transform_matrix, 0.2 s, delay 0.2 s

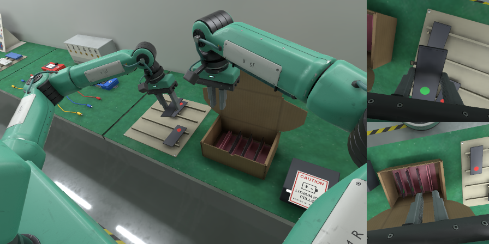R 566 31 1034, 0 0 -100, -11 99 0, 18. L 580 245 928, 4 -26 -96, -20 94 -27, 46. Base. Camera 159 -241 1449, 50 52 -69, 60 -78 -16
right matrix: -0.994 -0.108 0.000 0.566 -0.108 0.994 0.001 0.031 0.000 0.001 -1.000 1.034; gripper: 0.018
left matrix: -0.980 -0.196 0.042 0.580 -0.200 0.943 -0.265 0.245 0.012 -0.268 -0.963 0.928; gripper: 0.046
base: 0.000 0.000 0.000

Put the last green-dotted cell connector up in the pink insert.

right matrix: -0.994 -0.107 0.000 0.566 -0.107 0.994 0.002 0.032 0.000 0.002 -1.000 1.038
left matrix: -0.986 -0.141 0.084 0.579 -0.161 0.742 -0.650 0.178 0.030 -0.655 -0.755 0.941; gripper: 0.043
